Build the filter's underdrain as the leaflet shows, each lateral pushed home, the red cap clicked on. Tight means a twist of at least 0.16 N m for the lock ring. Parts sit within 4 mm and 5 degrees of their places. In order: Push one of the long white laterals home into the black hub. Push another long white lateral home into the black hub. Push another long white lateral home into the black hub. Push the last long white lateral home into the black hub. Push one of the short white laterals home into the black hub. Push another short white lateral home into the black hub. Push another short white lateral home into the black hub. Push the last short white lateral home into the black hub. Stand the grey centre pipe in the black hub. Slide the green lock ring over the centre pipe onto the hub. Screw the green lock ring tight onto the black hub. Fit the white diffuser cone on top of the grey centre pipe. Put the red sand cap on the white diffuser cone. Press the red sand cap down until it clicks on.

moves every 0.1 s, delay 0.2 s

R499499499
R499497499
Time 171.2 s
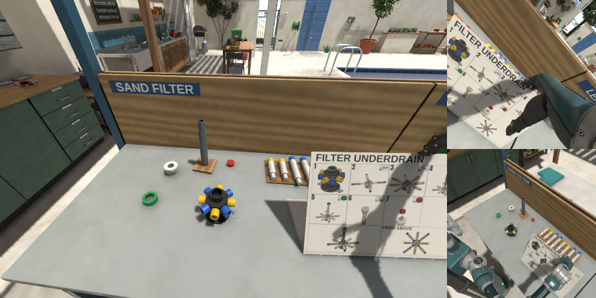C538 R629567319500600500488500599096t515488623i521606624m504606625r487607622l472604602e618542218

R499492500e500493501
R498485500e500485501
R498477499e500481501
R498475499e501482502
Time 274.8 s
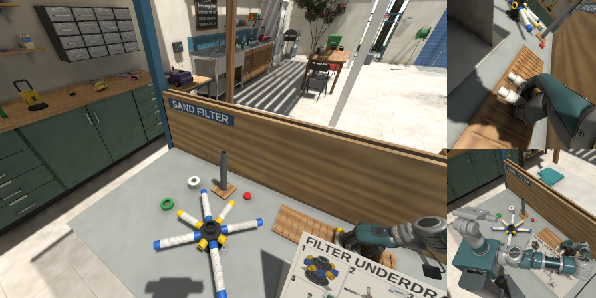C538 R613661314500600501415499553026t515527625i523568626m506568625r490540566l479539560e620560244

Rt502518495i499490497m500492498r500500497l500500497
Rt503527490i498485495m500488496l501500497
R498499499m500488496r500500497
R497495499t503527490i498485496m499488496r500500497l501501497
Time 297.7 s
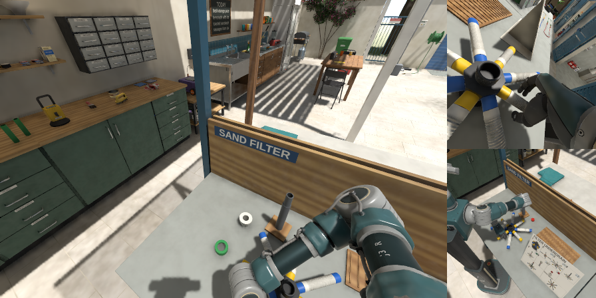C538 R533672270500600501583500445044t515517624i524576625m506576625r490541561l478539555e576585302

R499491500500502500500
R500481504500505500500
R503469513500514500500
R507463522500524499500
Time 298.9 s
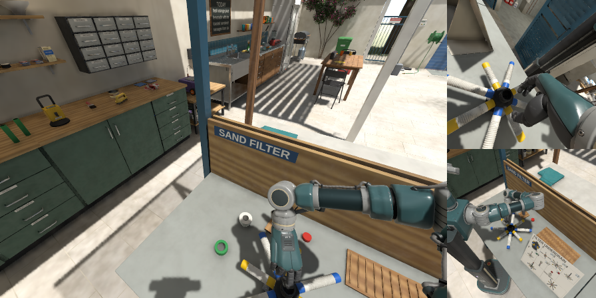C538 R543643300500600500490500401044t515517624i524576625m506576625r490540566l479539559e602564286

R514479546501549499500
R513479547501549500500e511492484
R513479547501549500500e509493486
R513479546501549500500e508492488
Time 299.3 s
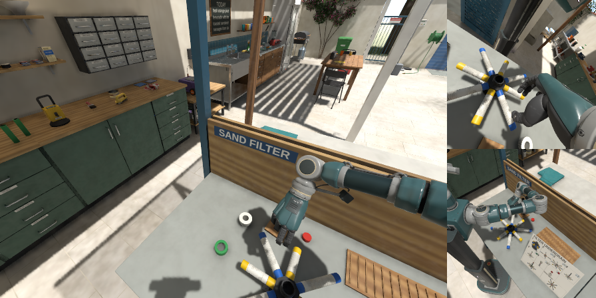C538 R549634319500600499428500430044t515517624i524576625m506576625r490540566l479539559e607561278

R513482544500547499500
R512483541501543499500
R509488534501537499500
R507491527501530500500
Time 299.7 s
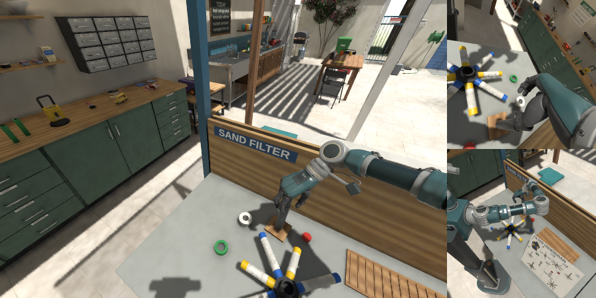C538 R555626338500600499400500491044t515517624i524576625m506576625r490540566l479539559e610558273

R504496519501522500500
R502499512501514500500
R501501505500507499500
R500501501
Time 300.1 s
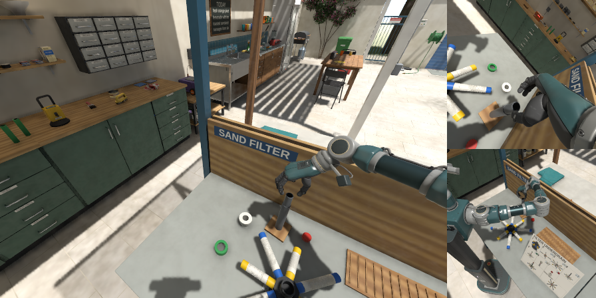C538 R558623349499600500404500529044t515517624i524576625m506576625r490540566l479539559e612557271

hold
R498500498501500500500
hold
hold
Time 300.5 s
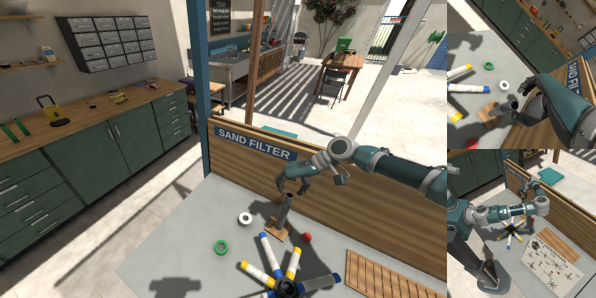C538 R559623350500600500406500533044t515517624i524576625m506576625r490540566l479539559e611557271

R499499499
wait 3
R500507498t500502500m500499500
R501515498t500507499i500497500m500496499r500500499l500500499
R501521499t500502500i500499500m500499500r500500501l500500501
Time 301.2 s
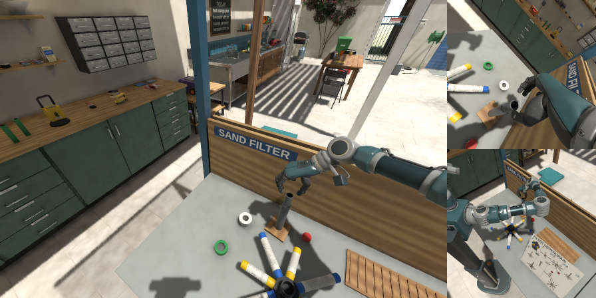C538 R559623350500600500406500533044t515517624i524576625m506576625r490540566l479539559e612557271

R500521499t500507499i499496500m500496499r500500499l500500499
R499518499t500498500i499500500m500501500r500500501l500500501
R499513498t500505500i500497500m500497500r500500499l500500499
R499507498t500497501i501501500m500500501r500500501l500500501
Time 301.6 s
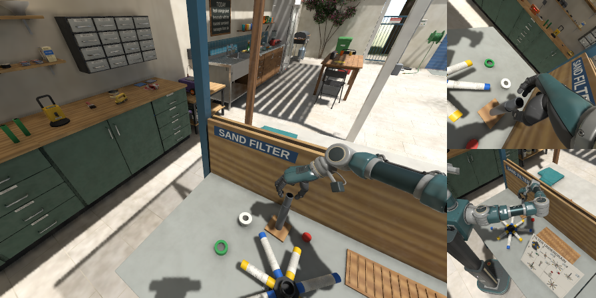C538 R559631350500600500406500533037t515522624i524574625m506574625r490540566l479539559e611559272

hold
Ri500501500m500501500
hold
hold
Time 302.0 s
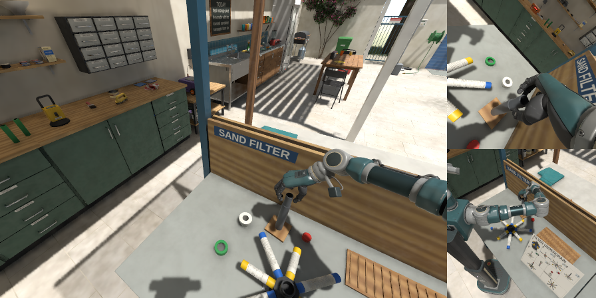C538 R559634350500600500406500533036t515522624i524573625m506573626r490540566l478539560e611561272

hold
hold
R499498498
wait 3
Rt501508500i498497501m498496501
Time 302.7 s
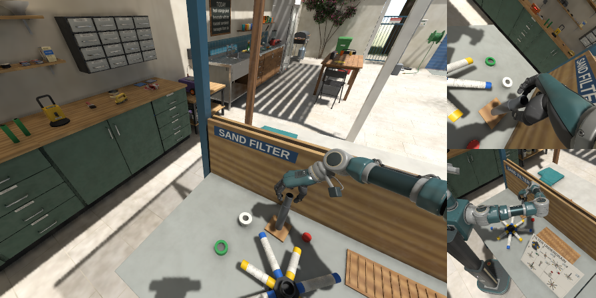C538 R559634350500600500406500533037t515521625i524573625m506573625r490540566l478539560e611561272

Ri499497501
Ri499497501m498496501
Ri500497501m499496501
Ri500497501m499496501
Ri500497501m500496501
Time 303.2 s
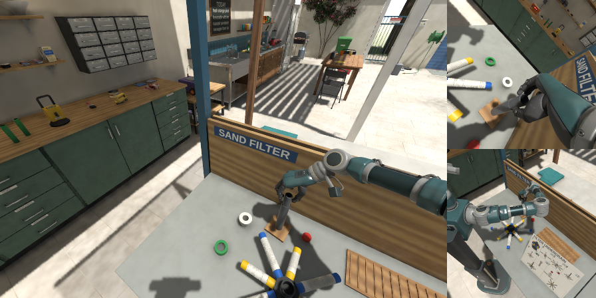C538 R559634350500600500406500533026t516528625i522570626m504569626r490540566l478539560e611561272

Ri500497500m500496500
Ri500496500m500495500
Ri499496499m500495499
Rt500502499i499496500m500495499
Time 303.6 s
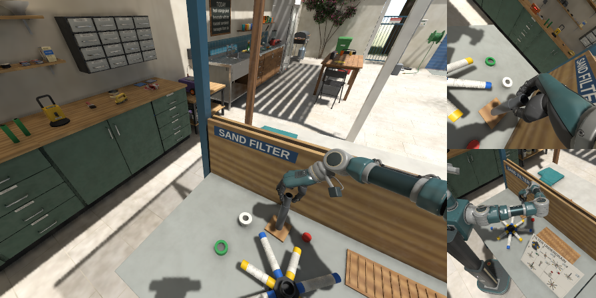C538 R559634350500600500406500533023t516528625i522567627m504564628r490540566l478539560e611561272

Rt500504499i499496500m500494499
Rt500506498
Rt500509498
R499498499t500511497m501497498
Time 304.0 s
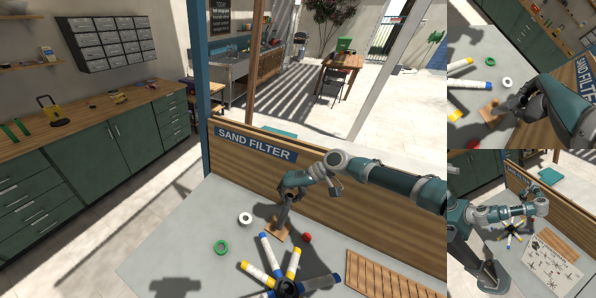C538 R559634350500600500406500533021t516526625i521564628m503561628r490540566l478539560e611561272

R499496499t499512497
R498489497e501493500
R498480494500498499500e502492496
R497471486500495499500e506491490
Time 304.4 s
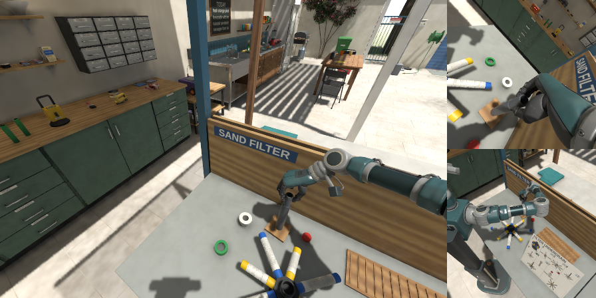C538 R559633350500600500406500533020t516528624i522565628m504562628r490540566l478539560e611560272

R495466476500492500500
R492464463500487500500
R489465451500482500500
R487470441500478500500
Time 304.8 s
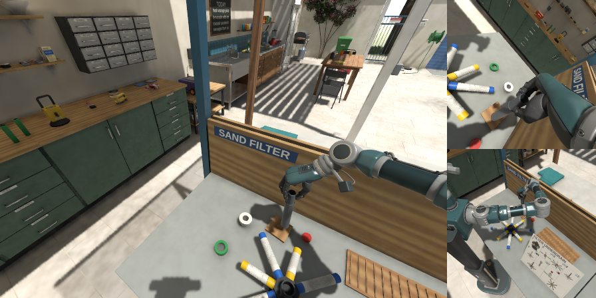C538 R558622343500600500403500526020t515529624i522565628m504563628r490540566l478539560e613557268

R486475434499476500500
R486479432499476500500
R486482433499476500500
R487486439499477501500
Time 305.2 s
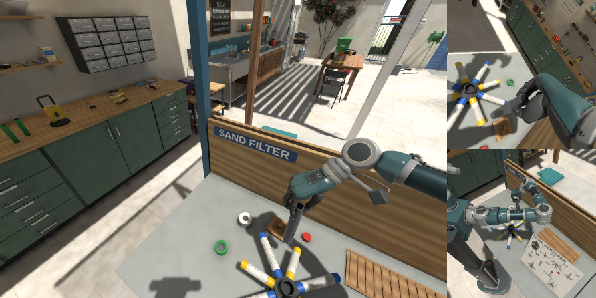C538 R553611320501600501400501496020t515529624i522565628m504563628r490540566l478539560e617556256

R489490446499480501500
R491494456499484500500
R492497467499488500500
R494500478499492500500
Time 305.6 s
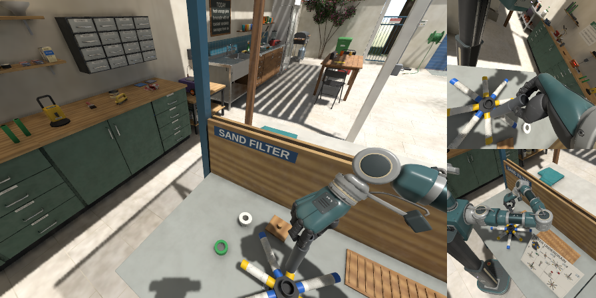C538 R548606297500600501406500467020t515529624i522565628m504563628r490540566l478539560e620556246

R496501488499495500500
R498501494
hold
hold
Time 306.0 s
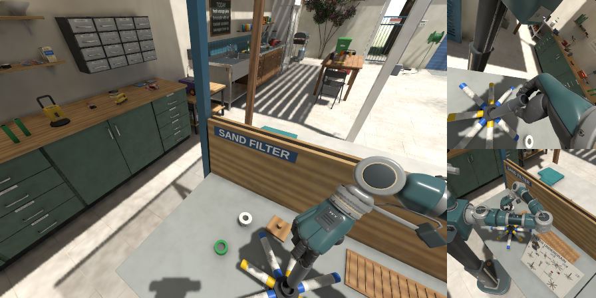C538 R546606290500600500410500457020t515529624i522565628m504563628r490540566l478539560e620556244

hold
hold
hold
hold
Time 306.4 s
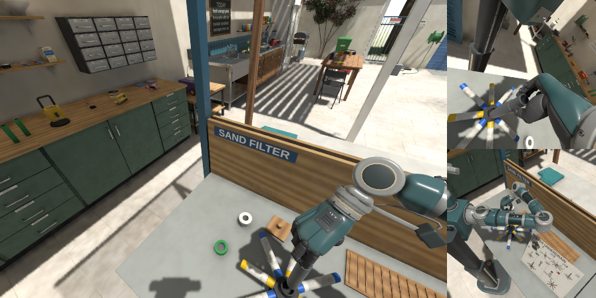C538 R546606289500600500410500457020t515529624i522565628m504563628r490540566l478539560e620556244

R499499498
hold
hold
hold
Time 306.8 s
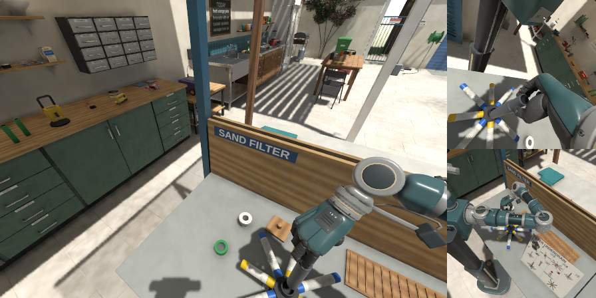C538 R546606289500600500410500457020t515529624i522565628m504563628r490540566l478539560e620556243

R498500498
R497501498
R495503496
R494504496
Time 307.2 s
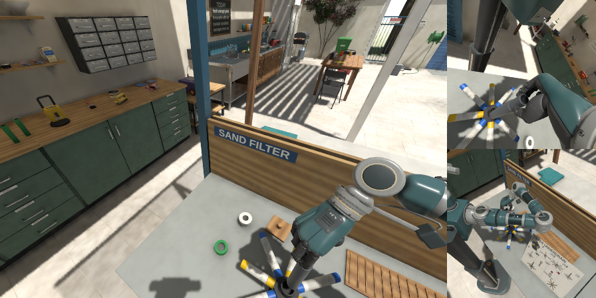C538 R546606289500600500410500457020t515529624i522565628m504563628r490540566l478539560e620556243

R494505495
R495504496
R496502496
R497501498
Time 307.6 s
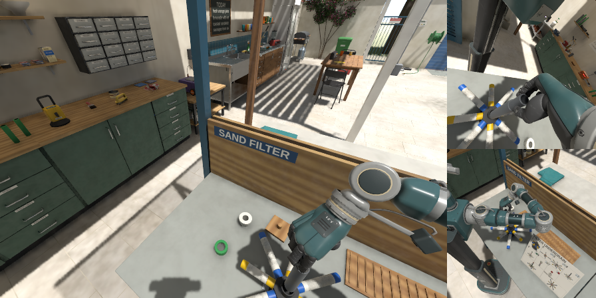C538 R544608288500600500410500457020t515529624i522565628m504563628r490540566l478539560e620556244

hold
hold
R499499498
hold
